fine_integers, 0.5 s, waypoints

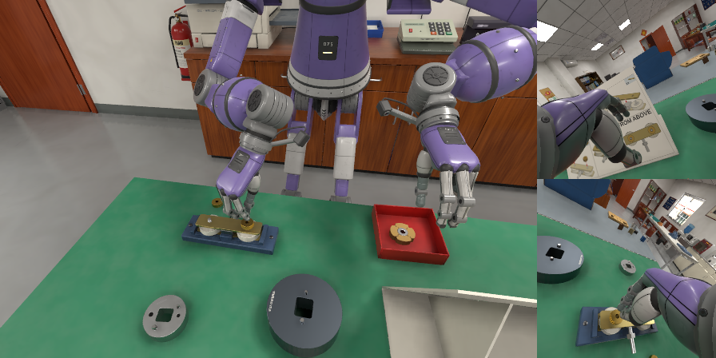R 523 -122 91, 0 0 -100, 87 -50 0, 0, tips 14 42 124, 24 50 125, 6 52 125, -10 41 60. L 530 218 172, 42 2 -91, -88 -22 -41, 66, tips 15 -6 124, 24 -87 126, 6 -87 125, -10 -40 66. Base. Camera 912 40 534, -74 -20 -65, -22 97 -5
52326,-12184,9067,27155,15711,-9,0,1416,4240,12354,2399,5006,12498,632,5196,12536,-997,4140,6043,52975,21755,17224,-22045,17518,-4621,6629,1474,-592,12424,2392,-8746,12558,595,-8696,12519,-992,-4013,6553,0,0,0

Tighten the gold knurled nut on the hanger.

52274,-12291,9074,24426,19676,-11,3553,1527,2140,12398,2352,7268,12581,643,7209,12527,-994,4011,6584,52961,21765,17197,-22045,17518,-4621,6615,1476,-600,12426,2387,-8726,12556,590,-8644,12518,-993,-4029,6526,-4,0,0
